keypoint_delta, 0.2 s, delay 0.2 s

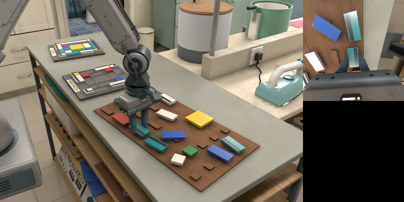R -40 529 744, -1 100 0, -75 0 -66, 32. Base. Camera 561, 0 51 86, 100 0 0

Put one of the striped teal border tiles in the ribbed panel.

R499490500478499480525500522 B500500500
